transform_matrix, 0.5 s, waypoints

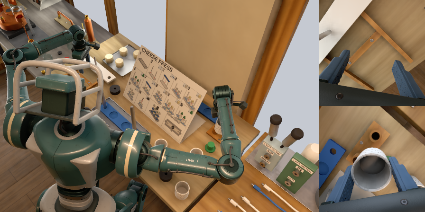R 371 -501 146, 6 -17 -98, -93 -37 1, 57. L 553 245 132, -2 1 -100, -100 -1 2, 73. Base. Camera -423 -437 1213, 60 17 -78, 27 -96 0
right matrix: 0.363 -0.930 0.061 0.371 -0.915 -0.368 -0.168 -0.501 0.178 0.005 -0.984 0.146; gripper: 0.057
left matrix: 0.011 -1.000 -0.021 0.553 -1.000 -0.011 0.007 0.245 -0.007 0.021 -1.000 0.132; gripper: 0.073
base: 0.000 0.000 0.000

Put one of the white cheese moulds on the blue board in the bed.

right matrix: 0.708 -0.697 0.113 0.314 -0.686 -0.717 -0.124 -0.342 0.168 0.010 -0.986 0.183; gripper: 0.048
left matrix: 0.011 -1.000 -0.021 0.553 -1.000 -0.011 0.007 0.245 -0.008 0.021 -1.000 0.132
